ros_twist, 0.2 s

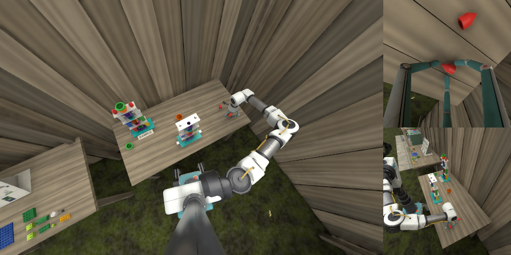R 547 -483 24, 4 -11 -99, 30 -95 12, 45, tips 0 -29 200, 25 15 200, -25 14 200. Base. Camera 111 -24 1083, 35 -8 -93, -23 -97 -1

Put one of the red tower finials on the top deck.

twist: {linear: {x: 0.003, y: -0.002, z: -0.010}, angular: {x: 0.00, y: 0.00, z: 0.00}}
gripper: {position: 0.045}
thumb: {thumb_x: 0.000, thumb_y: -0.014, thumb_z: 0.005}
index: {index_x: 0.014, index_y: 0.004, index_z: 0.006}
middle: {middle_x: -0.020, middle_y: 0.015, middle_z: 0.005}
cmd_vel: {linear: {x: 0.000, y: 0.000}, angular: {z: 0.00}}
